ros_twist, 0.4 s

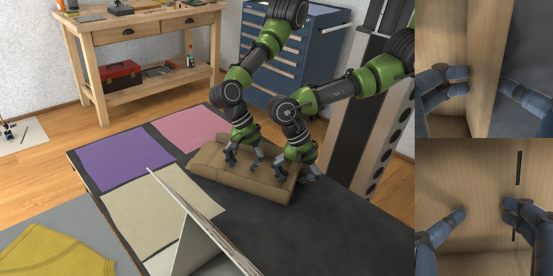R 498 -8 19, 0 0 -100, 55 -83 0, 46, tips 0 -32 145, 12 31 147, -12 31 146. L 412 123 12, 1 -2 -100, -55 84 -2, 29, tips 0 22 128, 12 -24 130, -12 -24 129. Base. Camera 962 540 617, -43 -70 -58, -86 51 1

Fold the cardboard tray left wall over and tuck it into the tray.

right_twist: {linear: {x: 0.000, y: 0.000, z: -0.002}, angular: {x: 0.00, y: 0.00, z: 0.00}}
right_gripper: {position: 0.055}
right_thumb: {thumb_x: 0.000, thumb_y: 0.002, thumb_z: 0.003}
right_index: {index_x: 0.000, index_y: 0.000, index_z: 0.000}
right_middle: {middle_x: 0.000, middle_y: 0.000, middle_z: 0.000}
left_twist: {linear: {x: -0.003, y: 0.003, z: -0.002}, angular: {x: 0.00, y: 0.00, z: 0.00}}
left_gripper: {position: 0.028}
left_thumb: {thumb_x: 0.000, thumb_y: 0.000, thumb_z: 0.000}
left_index: {index_x: 0.000, index_y: 0.000, index_z: 0.000}
left_middle: {middle_x: 0.000, middle_y: 0.000, middle_z: 0.000}
cmd_vel: {linear: {x: 0.000, y: 0.000}, angular: {z: 0.000}}
